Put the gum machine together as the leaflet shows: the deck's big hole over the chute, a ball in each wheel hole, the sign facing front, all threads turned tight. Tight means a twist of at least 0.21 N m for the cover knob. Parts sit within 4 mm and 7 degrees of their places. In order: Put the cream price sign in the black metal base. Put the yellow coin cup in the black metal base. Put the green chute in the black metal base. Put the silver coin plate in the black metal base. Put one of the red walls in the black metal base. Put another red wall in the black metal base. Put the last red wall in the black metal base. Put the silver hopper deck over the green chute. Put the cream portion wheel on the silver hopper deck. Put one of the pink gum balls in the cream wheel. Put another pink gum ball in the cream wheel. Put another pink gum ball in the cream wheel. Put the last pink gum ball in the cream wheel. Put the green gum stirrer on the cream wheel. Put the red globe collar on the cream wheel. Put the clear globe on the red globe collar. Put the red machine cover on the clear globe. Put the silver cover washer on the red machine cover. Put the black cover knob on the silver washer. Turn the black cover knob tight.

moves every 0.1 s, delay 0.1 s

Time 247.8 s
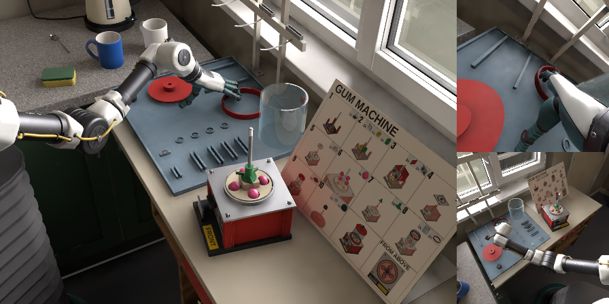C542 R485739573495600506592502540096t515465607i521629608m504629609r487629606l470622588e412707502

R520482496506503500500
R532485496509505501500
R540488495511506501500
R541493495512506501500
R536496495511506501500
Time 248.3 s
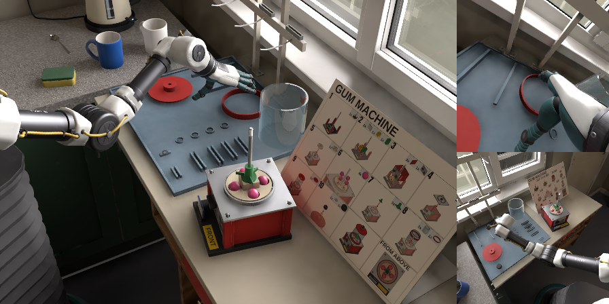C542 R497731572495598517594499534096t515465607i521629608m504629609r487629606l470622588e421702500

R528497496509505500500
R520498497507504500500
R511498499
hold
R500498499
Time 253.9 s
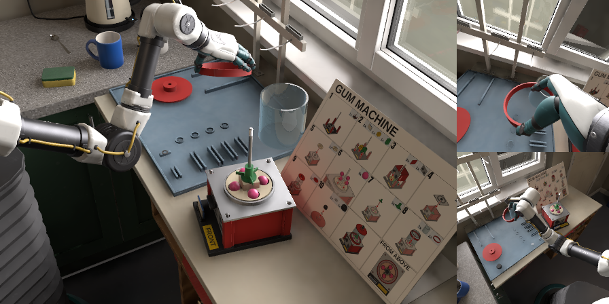C542 R494688543497595532596495526089t518491624i520590628m504599626r486623613l471606601e434704483

Rt497515502l501497502 B497494482
Rt497515503m500499500r502492503l501497502 B494488465
Rt497520504i500495499m500494500r502493503 B491483450
Ri500495499 B489480441
Rr502493503 B489480440
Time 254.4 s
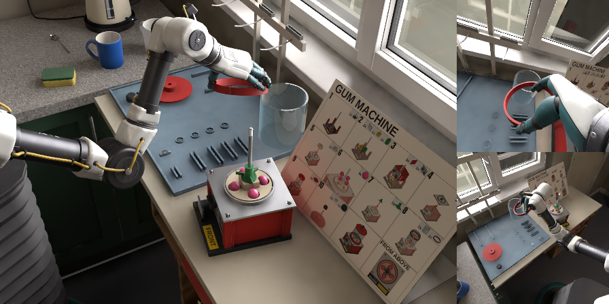C542 R505688519500595532599495515083t519493625i520586627m504595626r486624612l471607601e438704469

B490483447
Rr502492503 B493487459
Rr502492503 B497493478
hold
Rr502493503
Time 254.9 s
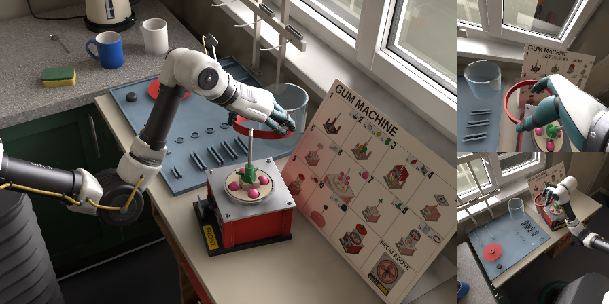C542 R514688486505595532600495500079t519495625i520584626m504593626r486626610l470607601e441704445

Rr501494503
hold
Rt496517502
hold
Rr501493503
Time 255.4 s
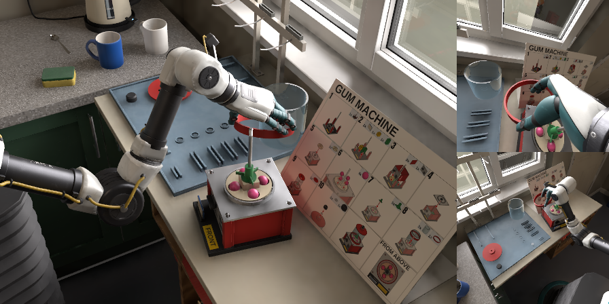C542 R514688487505595531600495501077t520496625i520584626m504593626r486627610l470608600e441704445

hold
Rr501493503
Rr501494503
hold
R500494502r501494503
R503487506
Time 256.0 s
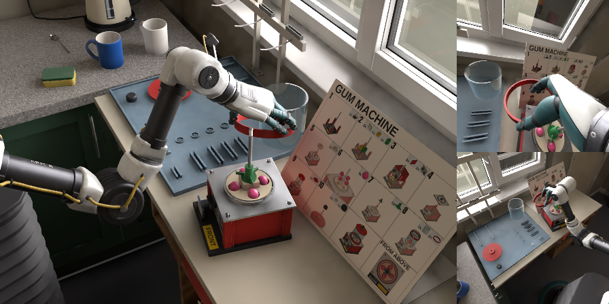C542 R514688487505595531600495501077t520497626i520584626m504593626r486628609l469608600e441704445

R506477506500499500500
R508468502500498500500t496516501i500497499m500496499
R507461489500496500500t499508499i500496499r501498501
R503458474500495500500t500506499i500496499m500495499
R496461460500494500500t499487498i501495500m500495500r500496503l500497502
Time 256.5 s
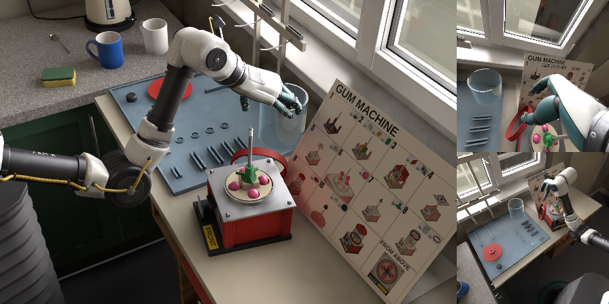C542 R518675486503595531600495505055t516515627i520581626m504589625r488621612l472604603e448692446

R490470455500495500500t499488498i501495500m500495500
R491484470500497500500t499491498i500495500m500495500r500496503l500497502
R495493488t500498499i500495500m500495500r500496503l500497502
R498499501500499500500t500503500i500495500m500495500r500496503l500496502
R498498503t500504500i500495500m500495500r500496503l500496502
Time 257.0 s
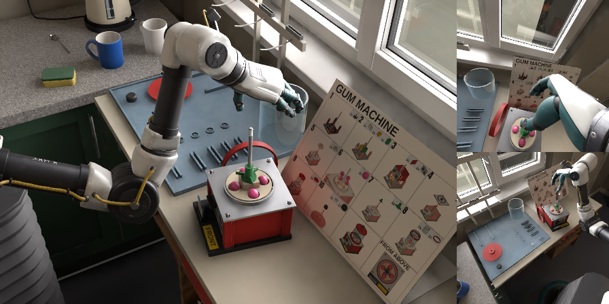C542 R516665472501595532599495510059t515505624i521574625m504583625r488617616l472600605e453688433

Ri500495500m500495500r500495503
Rt500503500i500495500m500495500r500495503l501497501
Rt500503500i500495500m500495500r500495503l501496502
R498498500t500504500i500495500m500495500r500495502
Ri500495500m500495500r500495501l500493502
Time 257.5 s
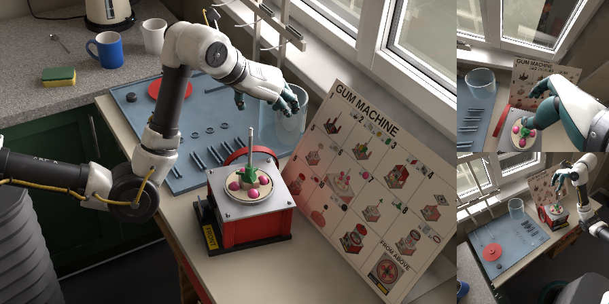C542 R515665472501595532599495511046t515509625i521566626m504575625r488609620l473594607e453688433

Rt500504500i500494500m500495500r500495501l500491501
Rt500504500i500494500m499495500r500494500
Ri500494500m499495500r500495500l500495500
Rt500504500i500494500m500495500r500495500l500494500
Rt500504500i500494500m500495500r500495500l500494500
